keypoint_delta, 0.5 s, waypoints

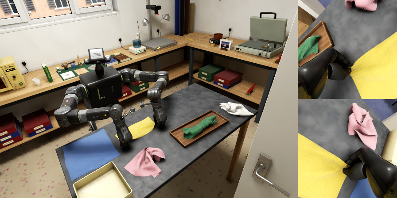R -201 800 782, -22 93 31, 54 38 -75, 0, tips 16 40 123, 21 54 126, 4 53 125, -13 56 122, -29 57 110. L -10 800 923, -22 93 30, -55 -38 75, 0, tips 15 -45 123, 22 -58 127, 4 -48 123, -13 -55 122, -29 -57 110. Base. Camera 823, -4 54 84, 100 8 0

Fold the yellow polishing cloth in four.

R500500500482488524517512476t499482501i500516499m500517501r500515499l501516499 L500500499482488523517512477t500521502i499488498m500478503r501484499l502485499 B500500500
